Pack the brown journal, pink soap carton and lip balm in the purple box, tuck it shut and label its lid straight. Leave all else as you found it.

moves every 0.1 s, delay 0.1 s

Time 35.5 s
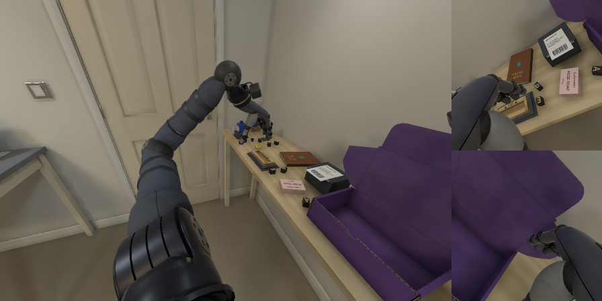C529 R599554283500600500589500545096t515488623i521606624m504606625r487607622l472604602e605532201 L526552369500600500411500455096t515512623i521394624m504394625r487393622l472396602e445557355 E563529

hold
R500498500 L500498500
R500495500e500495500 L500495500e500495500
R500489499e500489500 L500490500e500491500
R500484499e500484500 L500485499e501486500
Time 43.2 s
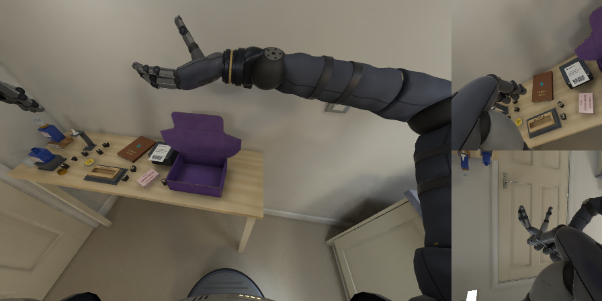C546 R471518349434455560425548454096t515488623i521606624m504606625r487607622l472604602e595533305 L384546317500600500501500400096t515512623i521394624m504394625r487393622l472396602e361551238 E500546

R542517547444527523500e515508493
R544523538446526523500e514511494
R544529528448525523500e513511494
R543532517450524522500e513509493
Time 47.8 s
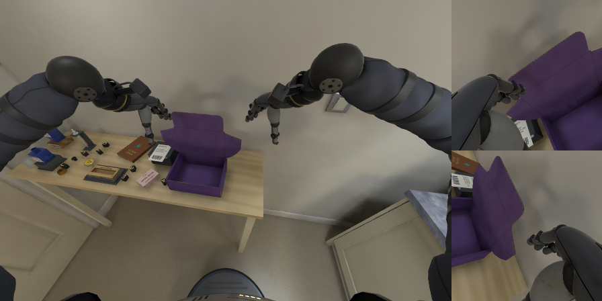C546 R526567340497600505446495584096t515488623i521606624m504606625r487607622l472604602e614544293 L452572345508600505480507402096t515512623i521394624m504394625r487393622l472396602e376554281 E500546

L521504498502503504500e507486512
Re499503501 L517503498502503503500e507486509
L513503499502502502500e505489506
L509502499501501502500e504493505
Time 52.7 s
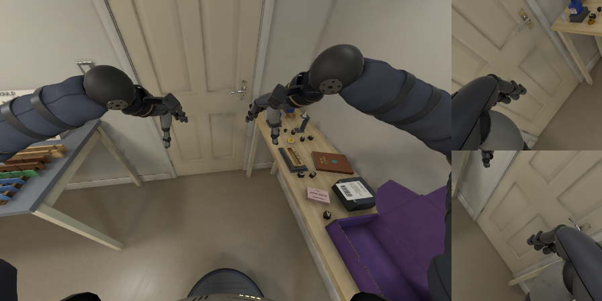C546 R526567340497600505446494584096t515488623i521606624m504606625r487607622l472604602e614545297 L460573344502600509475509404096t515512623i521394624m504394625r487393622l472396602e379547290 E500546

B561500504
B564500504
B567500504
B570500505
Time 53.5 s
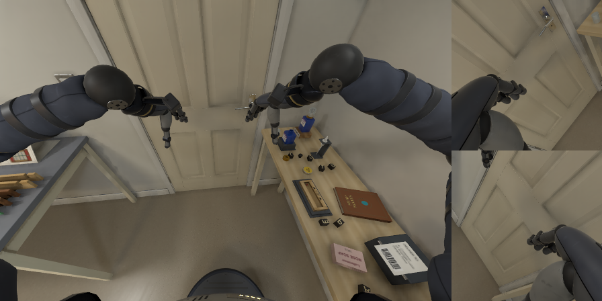C546 R526567339497600505446495584096t515488623i521606624m504606625r487607622l472604602e614545297 L460574344502600508475509404096t515512623i521394624m504394625r487393622l472396602e380547290 E500546

B568500503
B565500504
B561500504
B557500504
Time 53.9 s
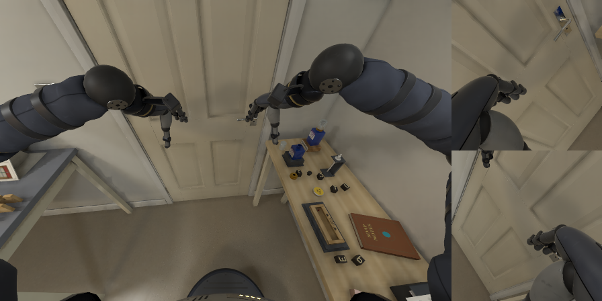C546 R526567339497600505446495584096t515488623i521606624m504606625r487607622l472604602e614545293 L460574344502600508475509404096t515512623i521394624m504394625r487393622l472396602e379547286 E500546

B552500503
B547500503
B541500503
B534500502
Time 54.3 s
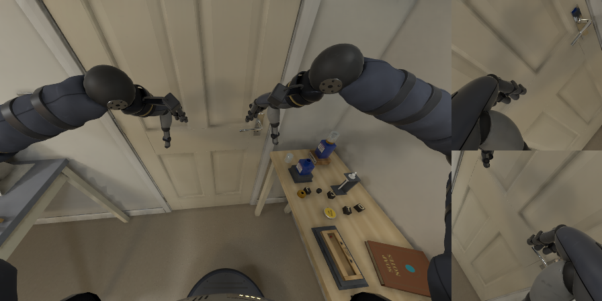C546 R526567339497600504446495584096t515488623i521606624m504606625r487607622l472604602e614545293 L460574344502600508475508404096t515512623i521394624m504394625r487393622l472396602e379547286 E500546

B526500502
B519500501
B512500501
B505500499
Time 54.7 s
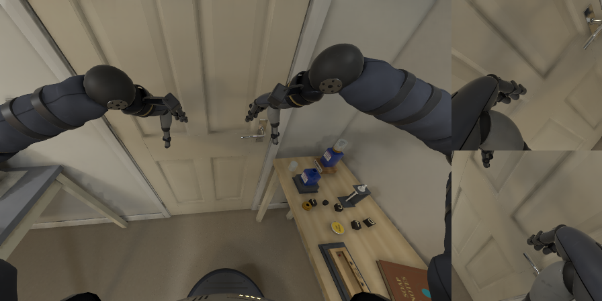C546 R526567339497600504446495584096t515488623i521606624m504606625r487607622l472604602e614545294 L460574344502600508475508404096t515512623i521394624m504394625r487393622l472396602e379547286 E500546

B501500494
B499500486
B499500477
R502500500 B500500468
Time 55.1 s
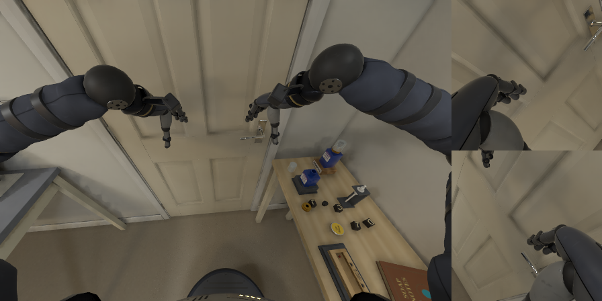C546 R526567340497600505446495584096t515488623i521606624m504606625r487607622l472604602e615545293 L460573344502600509475509404096t515512623i521394624m504394625r487393622l472396602e381547288 E500546

L502500501 B500500459
B500500451
L502500500 B500500445
R501500499 B500500438
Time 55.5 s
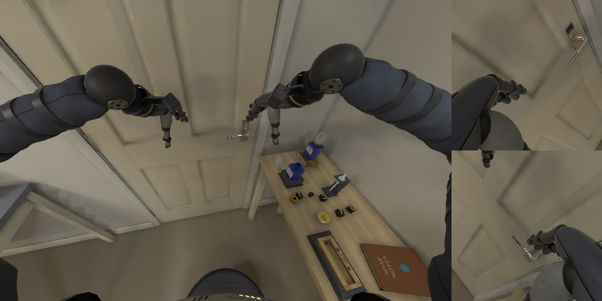C546 R526567339497600505446495584096t515488623i521606624m504606625r487607622l472604602e616545291 L460574344502600508475509404096t515512623i521394624m504394625r487393622l472396602e381547289 E500546

R501500499 B500500432
B500500427
B500500424
B500500420
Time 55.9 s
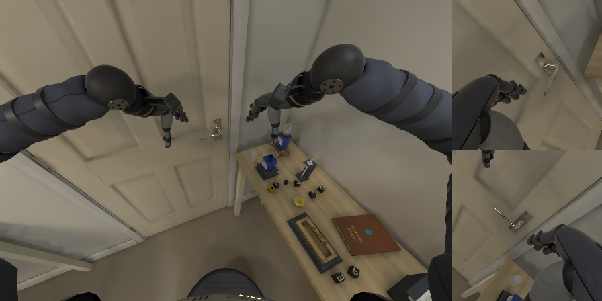C546 R526567339497600505446495584096t515488623i521606624m504606625r487607622l472604602e614545293 L460574344502600508475509404096t515512623i521394624m504394625r487393622l472396602e380547287 E500546

L501499499500501500500 B500500418
B500500417
B500500416
L500500500 B500500417
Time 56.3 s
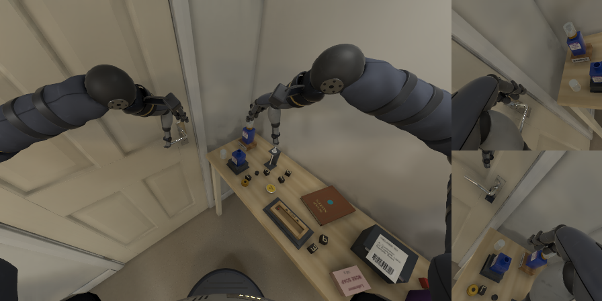C546 R526567339497600505446495584096t515488623i521606624m504606625r487607622l472604602e616545290 L460573344502600508474508404096t515512623i521394624m504394625r487393622l472396602e382547291 E500546

B500500419
B500500422
B500500425
B500500430
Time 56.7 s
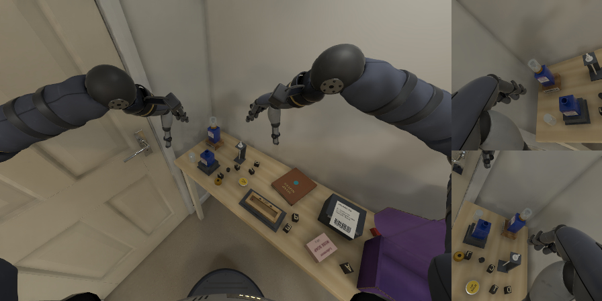C546 R526567339497600505446495584096t515488623i521606624m504606625r487607622l472604602e616545290 L460574345502600508474508404096t515512623i521394624m504394625r487393622l472396602e382547290 E500546

B500500435
B499500442
B499500449
L498499499 B500500457
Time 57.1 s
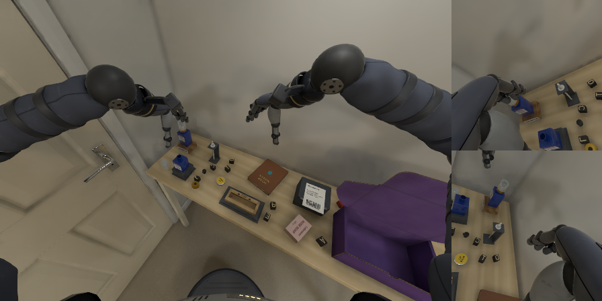C546 R526567339497600505446495584096t515488623i521606624m504606625r487607622l472604602e614545293 L460574345502600508474508404096t515512623i521394624m504394625r487393622l472396602e380547287 E500546

B501500465
B500500474
R498500501 B500500482
L498500499500499500500 B500500491
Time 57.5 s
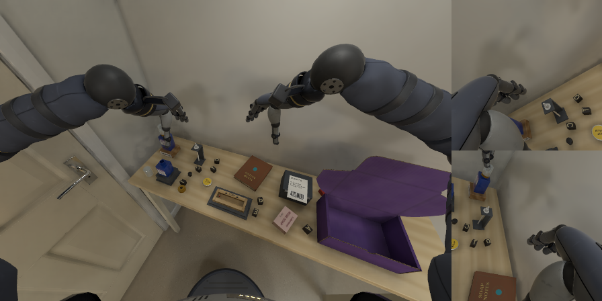C546 R526567339497600505446495584096t515488623i521606624m504606625r487607622l472604602e614545293 L460573344502600508474508404096t515512623i521394624m504394625r487393622l472396602e379547286 E500546

hold
hold
hold
hold
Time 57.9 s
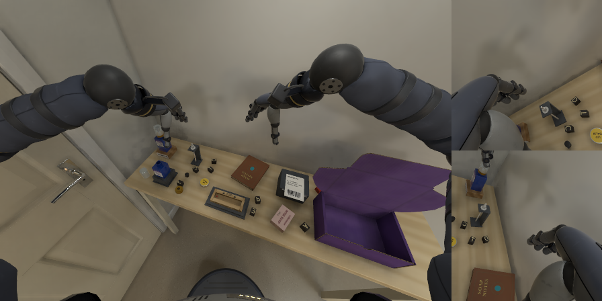C546 R526567340497600505446495584096t515488623i521606624m504606625r487607622l472604602e614545294 L460573344502600508475509404096t515512623i521394624m504394625r487393622l472396602e380547287 E500546

hold
Ri500501500
Rt500496499i500506498m500503499r500501500
Rt497487494i500515492m500510494r500506497l500503498
Rt500480488i500518489m500514491r500514491l500507495
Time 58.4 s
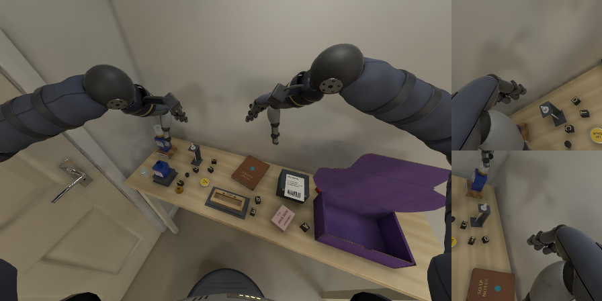C546 R526567340497600505446495584096t515486622i521608623m504608625r487607622l472604602e614545294 L460573344502600508475509404096t515512623i521394624m504394625r487393622l472396602e379547287 E500546

Rt502480485i500516487m500520485r500517488l498515488
Ri500511489r500517487l498516486
Ri500507493m500510492
Rt498498498r500507494
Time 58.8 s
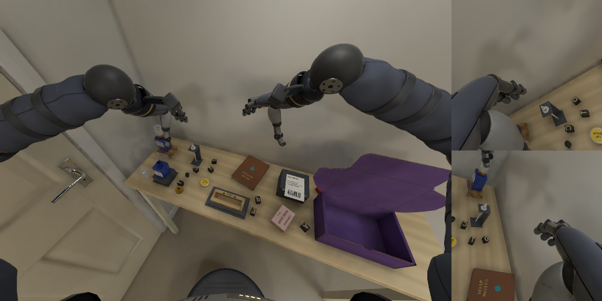C546 R526567340497600505446495584096t516465608i521627609m504628610r487626608l470620590e614545294 L460573344502600508475508404096t515512623i521394624m504394625r487393622l472396602e379547287 E500546

Rt499499499l499504495
B499500497
B496500486
B491500468
